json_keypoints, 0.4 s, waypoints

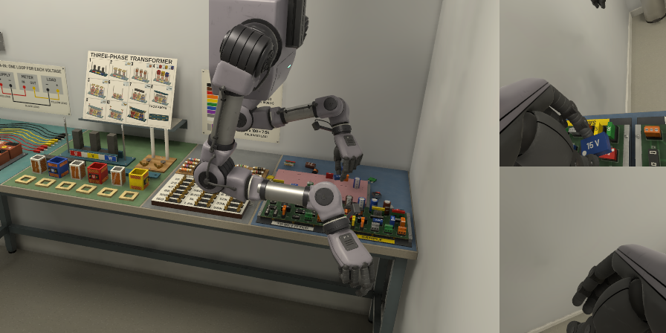R 366 -330 112, 13 -5 -99, 67 -73 13, 17, tips 15 31 124, 22 63 125, 5 62 125, -11 40 66, -27 38 59. L 260 185 148, -2 -1 -100, -61 79 1, 6, tips 15 -31 124, 22 -60 125, 5 -45 63, -12 -43 56, -28 -40 51. Base. Camera 362 -1292 844, -25 87 -42, 96 29 3
{"right": {"points": [350.1, -324.3, 230.4, 353.5, -317.1, 109.3, 378.1, -343.8, 113.9], "thumb": [14.6, 31.1, 124.0], "index": [21.9, 62.9, 125.0], "middle": [5.0, 62.4, 125.3], "ring": [-11.3, 39.8, 65.8], "little": [-27.1, 37.9, 59.1]}, "left": {"points": [262.2, 185.7, 267.8, 252.1, 195.3, 147.9, 268.0, 174.5, 147.7], "thumb": [15.3, -31.3, 123.7], "index": [21.6, -60.5, 124.9], "middle": [5.0, -44.6, 62.9], "ring": [-11.8, -43.0, 55.6], "little": [-27.8, -40.3, 51.0]}, "base": [0.0, 0.0, 0.000]}

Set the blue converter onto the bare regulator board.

{"right": {"points": [350.2, -324.0, 230.4, 353.7, -316.8, 109.3, 378.1, -343.3, 113.8], "thumb": [14.7, 31.5, 123.8], "index": [22.0, 63.6, 125.3], "middle": [5.0, 62.3, 125.4], "ring": [-11.3, 39.7, 65.9], "little": [-27.3, 37.8, 58.5]}, "left": {"points": [169.3, 157.9, 189.5, 161.4, 166.0, 69.6, 169.3, 147.6, 69.5], "thumb": [18.0, -43.3, 120.0], "index": [20.7, -49.3, 120.9], "middle": [5.0, -44.6, 62.8], "ring": [-11.7, -43.1, 55.6], "little": [-27.6, -40.4, 51.0]}, "base": [-0.2, 0.1, 0.000]}
